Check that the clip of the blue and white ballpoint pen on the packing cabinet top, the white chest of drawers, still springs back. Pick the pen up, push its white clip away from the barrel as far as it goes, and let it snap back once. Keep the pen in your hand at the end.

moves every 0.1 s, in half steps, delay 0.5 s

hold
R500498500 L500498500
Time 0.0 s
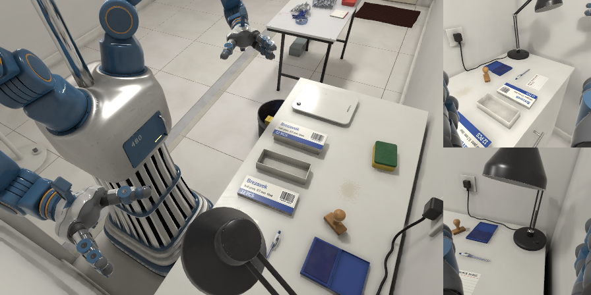C549 R449613306595507469469497405115t500428616i515570617m485570617e374537338 L513619445513507401401493486115t500572616i515429617m485429617e473545502

hold
Re495502509 Le493502499
Re492506515 Le488506497
Re491506518 L498498501e486506498
Re489506518 Le483506497
Re486508522 Le481508498
R498498501e485512525 Le479512497
Re484512527 Le476512496
Re483516530 Le475514494
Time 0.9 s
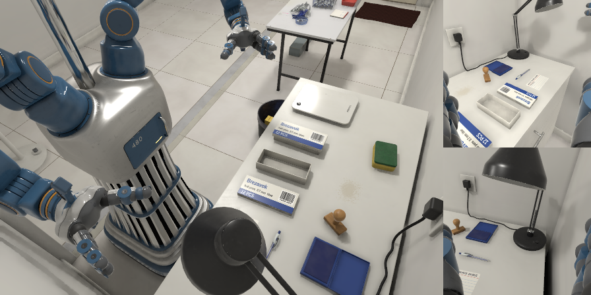C549 R449613305595507469469497405115t500428616i515570617m485570617e373538340 L513619445513507401401493486115t500572616i515429617m485429617e471546502

R500498500e483518530 Le473516495
Re483520530 Le473518495
Re483520530 L500498500e473518495
Re483522530 Le473520495
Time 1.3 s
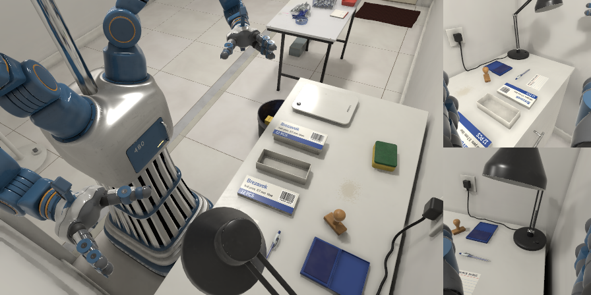C549 R449613306595507469469497405115t500428616i515570617m485570617e370541346 L513619445513507401401493486115t500572616i515429617m485429617e466548501

Re483524530 Le473520495
Re483526530 Le474522497
Re483526530 Le474522497
Re484528527 Le474524497
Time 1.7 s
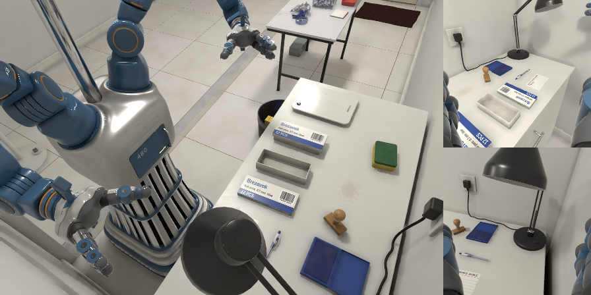C549 R449613306595507469469497405115t500428616i515570617m485570617e366545352 L513619445513507401401493487115t500572616i515429617m485429617e460552500

Re484528527 Le474524497
Re485528525 L500500500e476524496
R500500500e488524521 Le480522496
Re492520515 Le486518498
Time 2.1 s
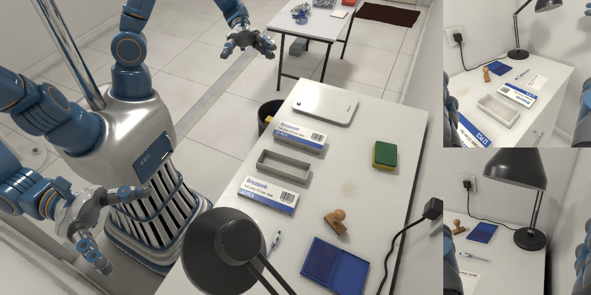C549 R449613306595507469469497405115t500428616i515570617m485570617e362551359 L513619445513507401401493486115t500572616i515429617m485429617e454557499

Re494516511 Le490514498
hold
Re495508504 L500502500e496508500
hold
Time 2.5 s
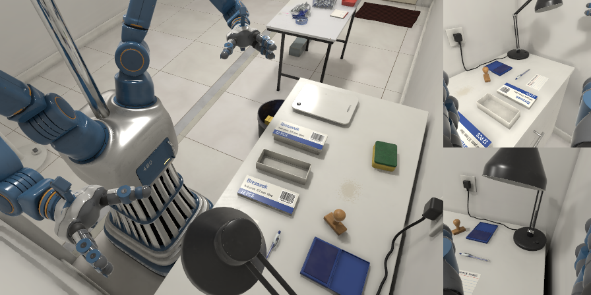C549 R449613306595507469469497405115t500428616i515570617m485570617e359557365 L513619445513507401401493487115t500572616i515429617m485429617e449562498

hold
hold
hold
hold
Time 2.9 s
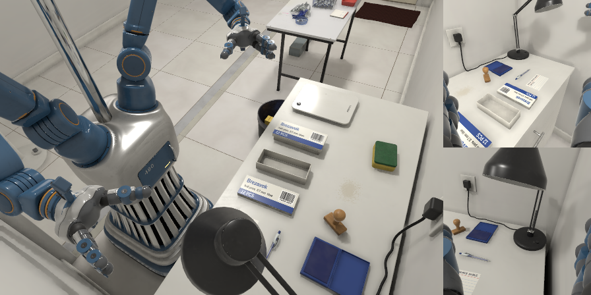C549 R449613305595507469469497405115t500428616i515570617m485570617e358559366 L513618445513507401401494487115t500572616i515429617m485429617e447564498

hold
hold
hold
hold
hold
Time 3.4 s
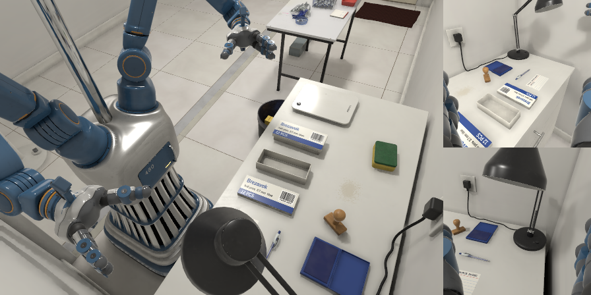C549 R449613306595507469469497405115t500428616i515570617m485570617e358560367 L513619445513507401401493487115t500572616i515429617m485429617e447564498

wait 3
R516516506499494507500t500502500i500496500m500496500
R535536513500488513500t500509500i500491500m500491500
R552552518499484522500t500512500i500489500m500489500 L500500500
R562562520499480527500t500511499i500489499m500489499
R566566522497478528500t500510499i500490499m500490499
R566566522497476528500t500511500i500489500m500489500
R565564521495476527500t500512499i500488498m500488498
R565560521495474527500t500512497i500488497m500488497
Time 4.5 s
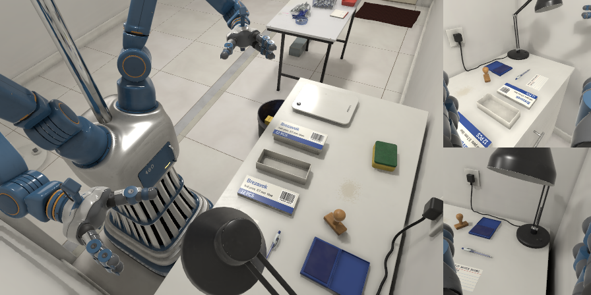C549 R455619307596514475476495403108t500434617i515564618m485564618e362561362 L513619445513507401401493487115t500572616i515429617m485429617e447564498

R562558520494474525500t500512494i500488494m500488494
R559558519491476524500t500513492i500487493m500487493
R558556519489476525500t500510495i500492496m500492496
R558554519488476526500t500504499i500497499m500497499
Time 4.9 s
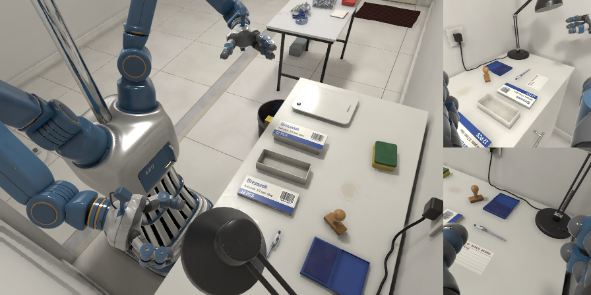C549 R469633312594534492495490401082t500447616i515552617m485552617e373566352 L513619445513507401401493486115t500572616i515429617m485429617e447564498

R558552519487476524500t500501499i500499499m500499499
R555550518487476524500
R552548518484478523500t500506497i500495498m500495498
R552546518482478522500t500501499i500499499m500499499
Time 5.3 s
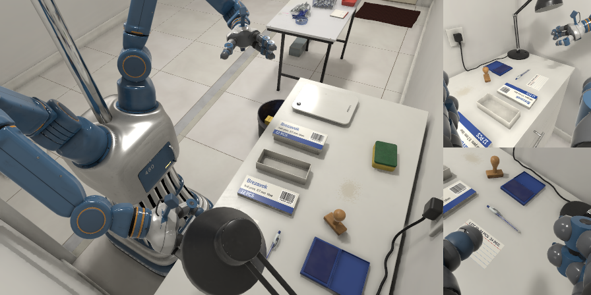C549 R484646316585552507517486402052t500462610i515537611m485537611e387573345 L513619445513507401401493486115t500572616i515429617m485429617e447564498

R550542517480478523500t500503499i500497499m500497499
R549540515479480521500t500506497i500494498m500494498
R546538514477480522500t500501500i500499500m500499500
R543536513477482522500t500499501
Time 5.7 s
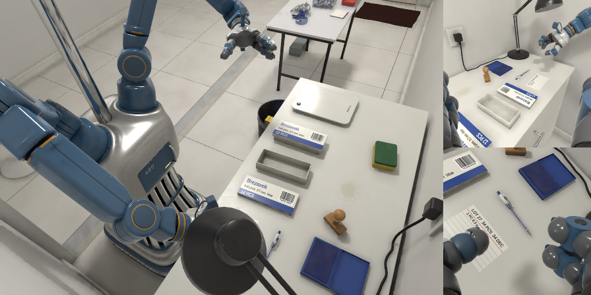C549 R497658319572568516538482409048t500464608i515534610m485534610e405580346 L513619445513507401401493486115t500572616i515429617m485429617e447564498

R542532514477484522500
R539532513475484523500
R539530513474484521500
R536528512474484521500
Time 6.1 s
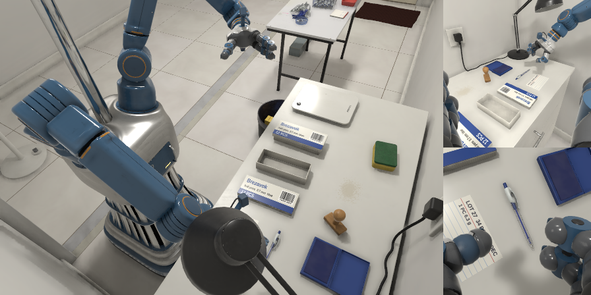C549 R508668323556581516556477420038t500469606i515530608m485530608e422588352 L513619445513507401401493486115t500572616i515429617m485429617e447564498

R536524510475486523500
R533522509477488522500
R526518508479490516500
R518512505485492511500
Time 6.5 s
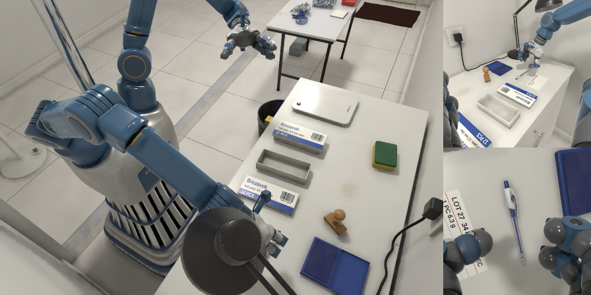C549 R517675325539592506570475433041t500468608i515531609m485531609e436599361 L513619445513507401401493486115t500572616i515429617m485429617e447564498

R508504503492496506500
hold
R500498500
hold
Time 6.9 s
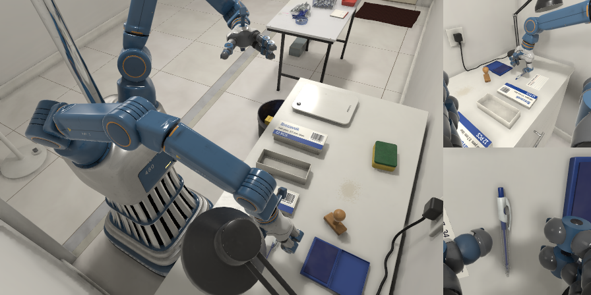C549 R525681327523597493581477446041t500467608i515531609m485531609e445615367 L513619445513507401401493486115t500572616i515429617m485429617e447564498

R498502501t500503500i500498500m500498500
R493514508501500502500t500505500i500496500m500496500
R488526512i500496500m500496500
R490534511503498501500t500505500i500496500m500496500
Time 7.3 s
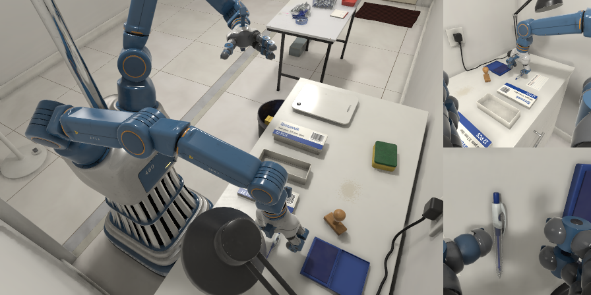C549 R527682328519597488583477449041t500467608i515531609m485531609e447620367 L513619445513507401401493487115t500572616i515429617m485429617e447564498

R492536506t500504500i500495500m500495500
R496530500t500501500i500499500m500499500
R498520501t500505498i500496499m500496499
R499512503t500501500i500499500m500499500
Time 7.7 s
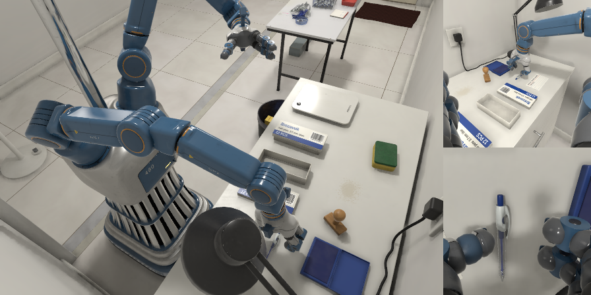C549 R525685329518598488583478449035t500471608i515529609m485529609e447618368 L513619445513507401401493487115t500572616i515429617m485429617e447564498

R501512502t500503499i500497499m500497499
R502510499t500505498i500495498m500495498
Rt500505498i500495498m500495498
Rt500496503i500501501m500501501
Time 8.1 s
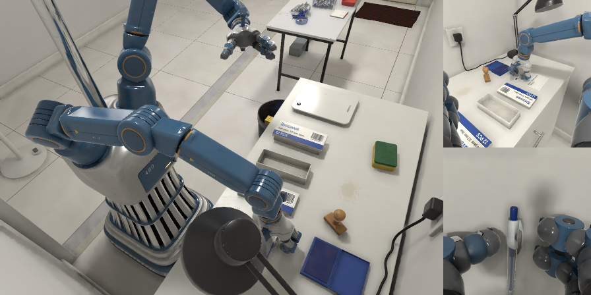C549 R524691330518598489584479449028t500475607i515526609m485526609e447619368 L513619445513507401401493487115t500572616i515429617m485429617e447564498

Rt500492505i500502502m500502502
Rt500497505i500500502m500500502
Rt500500504i500496501m500496501
Rt500501503
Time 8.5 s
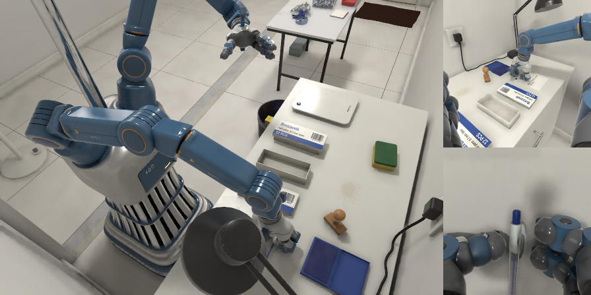C549 R524692330518598490584479449018t500481604i515521608m485521608e447620368 L513619445513507401401493487115t500572616i515429617m485429617e447564498

Rt500502502i500495500m500495500
Rt500502502i500495500m500495500
Rt500502502i500495500m500495500
Rt500502502i500494500m500494500
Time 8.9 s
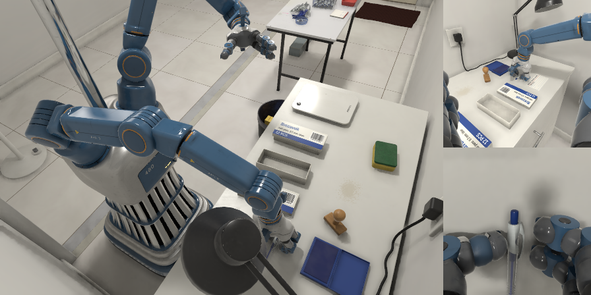C549 R525692330518598489584479449018t500481606i515522610m485522610e447620368 L512619445513507401401493487115t500572616i515429617m485429617e447564498

Rt500502502i500493502m500493502
Rt500498501i500499499m500499499
Rt500499500i500498497m500498497
Rt500500499
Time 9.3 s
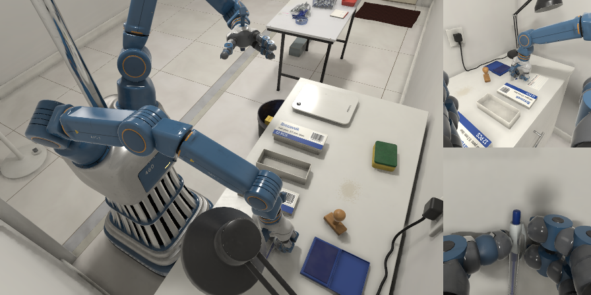C549 R524692330518598490584479449009t500485606i515516610m485516610e447620368 L512619445513507401401493487115t500572616i515429617m485429617e447564498

R498506501t500501500i500497497m500497497
hold
Rm500496498
hold
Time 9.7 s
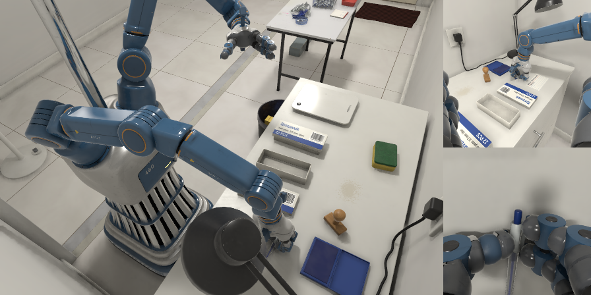C549 R525692330519598489584479449005t500486606i515514610m485514611e447620368 L513619445513507401401493487115t500572616i515429617m485429617e447564498

L499502498t500498500i500503500m500503500
R498500501 L497508495502500504500t500492500i500509500m500509500
R498494501 L495518489503502505500t500488500i500512500m500512500
R500486500 L492526484502504510500t500489500i500511500m500511500
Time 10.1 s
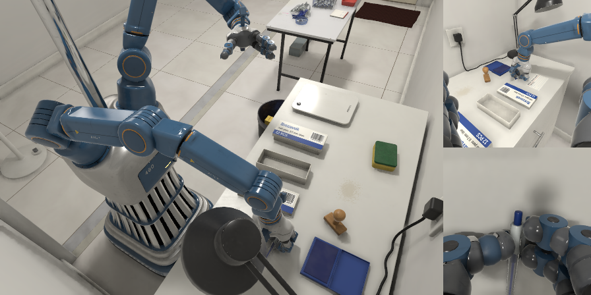C549 R525692330519598489584479449005t500487605i515514610m485514610e447620368 L513619445513507401401493487115t500572616i515429617m485429617e447564498

R499478503 L493532479504504514500t500489499i500511499m500511499
R491468513507502497500 L492534477506504513500t500489500i500511500m500511500
R484456527515504495500 L490534478506504513500t500489500i500511500m500511500
R477444541523506492500 L490532478504504514500t500489500i500512500m500512500
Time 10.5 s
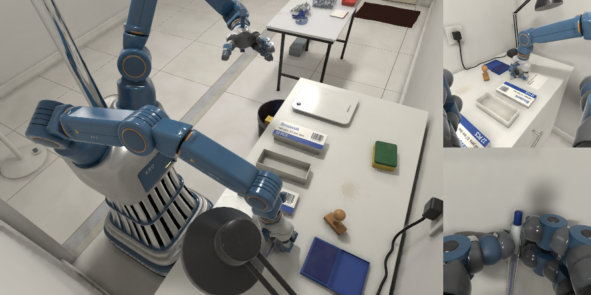C549 R524692330518598490584479449005t500487606i516514610m485514610e447619369 L512621444512509401401491487105t500565616i515438618m485438618e448565498

R474438552531508490500 L490532478504504514500t500489500i500511500m500511500
R474440554534508488500 L492532477506504513500t500489500i500512500m500512500
R476448553535508490500 L492530477506504513500t500488500i500512500m500512500
R480454551536508492500 L492528477506504513500t500488500i500512500m500512500
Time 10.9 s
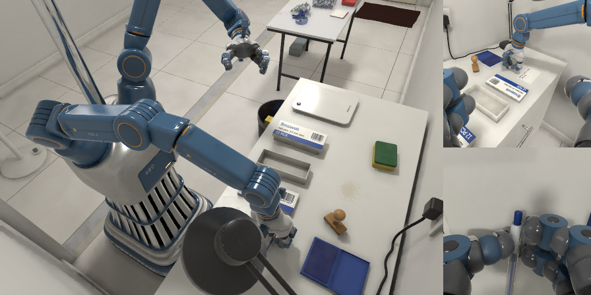C549 R523685333520598495582480447005t500486606i516514610m485514610e445611369 L510628439508513401402482490080t500552616i515450618m485450618e451566497

R482458551536510492500 L492526477504504514500t500492500i500506500m500506500
R483464548537510494500 L492526477505504515500t500494498i500505498m500505498
R484466547536510497500 L492526477506504513500t500497500i500503500m500503500
R486470546534512497500 L492524477506504513500t500496499i500503499m500503499
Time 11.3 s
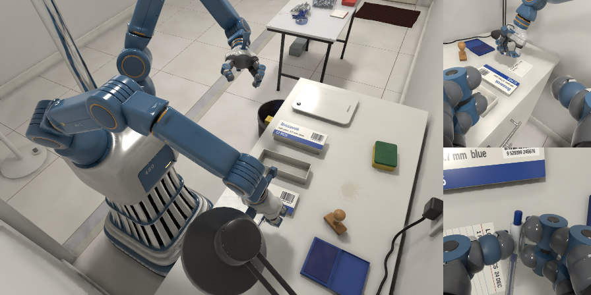C549 R517672345529594517577487438005t500486606i516514610m485514610e436594367 L508636434503518402404472492054t500539616i515463618m485463618e456568497

R486472546535514499500 L492524477504504514500t500490497i500508498m500508498
R485476544535514499500 L492522477504504514500t500498500i500503500m500503500
R487478543535514499500i499497498m501496496e482488489 L493520477506504513500t500495498i500504499m500504499
R489478543533516500500 L492518477506504513500t500503501i500499501m500499501
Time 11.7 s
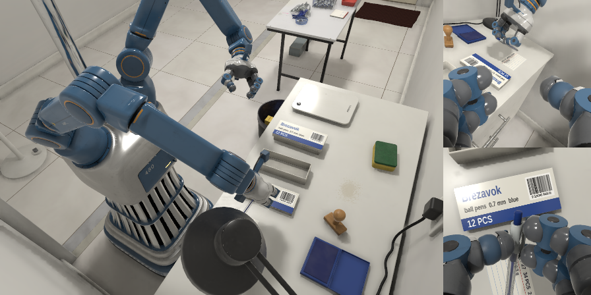C549 R514664356536585538572501430005t500486606i516514610m485514610e429587363 L507642429498522402407463494038t500531616i515470617m485470617e460570495

R489478543533516500500 L492518477506504513500
R490482540534518502500 L494518478506504513500
R491484537532518503500 L493516477504504514500t500501501
R490484540530518504500 L492516477505504515500
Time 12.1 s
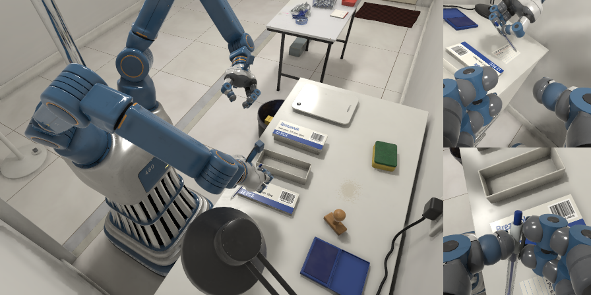C549 R511659366543572555564519425005t500486606i515514610m485514610e424584360 L505647424492525403412453495029t500526615i515474616m485474616e464573493

R490484540530520504500 L493514479507504514500
R491486537529520502500 L493512477506504513500
R492486535529522502500 L493512477504504514500
R491488537530522504500 L493512477504504514500
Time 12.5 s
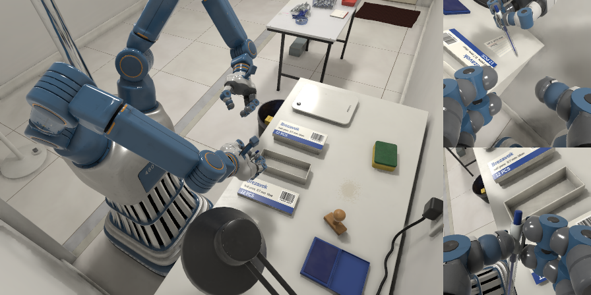C549 R509655375550557565553539425005t500486606i515514610m485514610e419582357 L503651418486528405417445496032t500528615i515474617m485474617e468575491

R491488537528520503500 L494508478505504511500
R494490529522518501500 L494506483504502509500
R496494520516514501500 L494504487502502508500
L497502495
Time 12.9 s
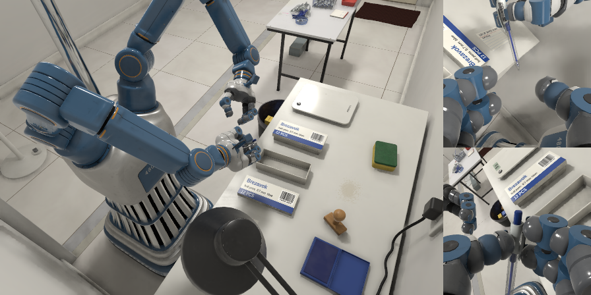C549 R508651383560543567540557428005t500486606i515514610m485514610e415580355 L502654413480530407423436496032t500528616i515474617m485474617e471577488

R499498503 L500500500501500502500
hold
hold
L493502485507496501500t500497500i500502500m500502500
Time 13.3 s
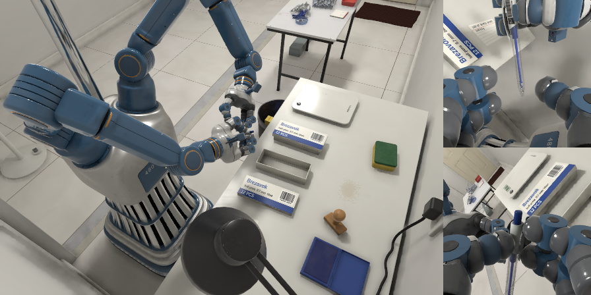C549 R506650390569532565530569434005t500486606i515514610m485514610e413579353 L500656409475531408428430496032t500528616i515474617m485474617e473578485

L488504470512492501500t500495500i500504500m500504500
R498500501502500499500 L486506465510494502500
L487508468505496502500t500498499i500502499m500502499
L493508475t500493497i500506498m500506498
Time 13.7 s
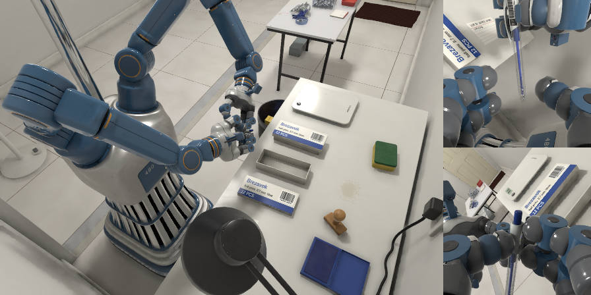C549 R506649390569532565529570435005t500486606i515514610m485514610e412579353 L501656409475531408429430495032t500528616i515474617m485474617e473578485

L495506485t500499500i500501500m500501500
Lt500495498i500503499m500503499
Lt500492497i500506498m500506498
Lt500501501i500499501m500499501
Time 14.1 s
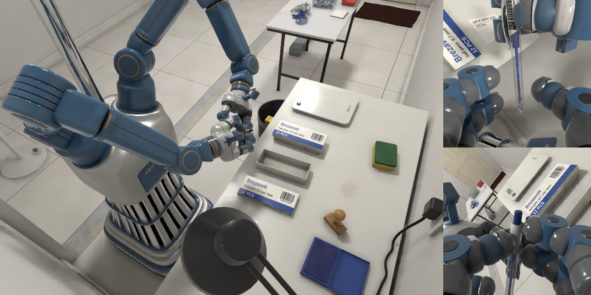C549 R506649390569531565530570435005t500486606i515514610m485514610e413579353 L498657402479537410430429488024t500524616i515477617m485477617e472577482

Lt500505502
Lt500502503i500499502m500499502
Lt500501501i500499501m500499501
Lt500494497i500505498m500505498
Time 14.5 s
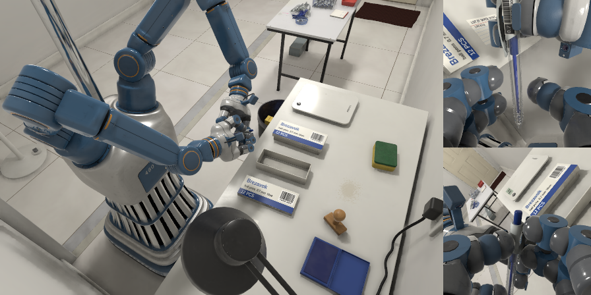C549 R506649390569531565530570435005t500486606i515514610m485514610e413579353 L497658400479537410431429487015t500518614i515480616m485480616e473577481

Lt500498500i500504500m500504500
Lt500495498i500505498m500505498
Lt500501502i500500501m500500501
Lt500499500i500501500m500501500
Lt500494497i500505498m500505498
